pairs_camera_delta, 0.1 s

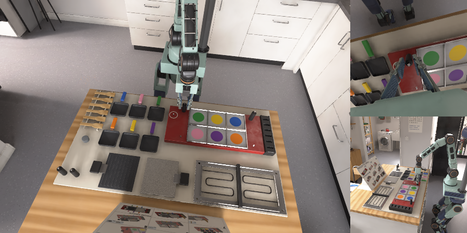R 46 -57 1023, -4 57 82, 100 9 -2, 29. Base. Camera 892, 4 -57 -82

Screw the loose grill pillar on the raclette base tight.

position x=+0 y=+0 z=+1 rotation rx=+0.2 ry=-2.6 rz=-3.7 | base forward=+0 left=+0 turn_left=+0.0
